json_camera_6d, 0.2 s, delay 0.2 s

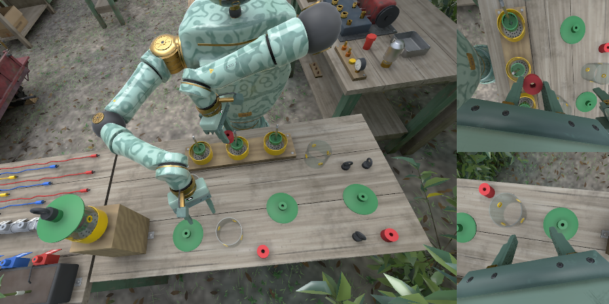R -85 196 652, 27 75 61, -90 42 -11, 66. L -4 -58 681, 36 53 77, -27 85 -46, 37. Base. Camera 1581, -12 -50 -86
{"right": {"position": [-0.085, 0.196, 0.652], "rotation": [0.333, 0.517, -0.788, -0.903, 0.415, -0.109], "gripper": 0.066}, "left": {"position": [-0.004, -0.058, 0.681], "rotation": [0.893, 0.038, -0.448, -0.266, 0.848, -0.459], "gripper": 0.037}, "base": [0.000, 0.000, 0.000]}

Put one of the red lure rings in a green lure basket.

{"right": {"position": [-0.085, 0.195, 0.652], "rotation": [0.333, 0.517, -0.788, -0.903, 0.415, -0.109], "gripper": 0.066}, "left": {"position": [0.017, -0.091, 0.706], "rotation": [0.891, 0.039, -0.453, -0.266, 0.852, -0.450], "gripper": 0.034}, "base": [0.000, 0.000, 0.000]}
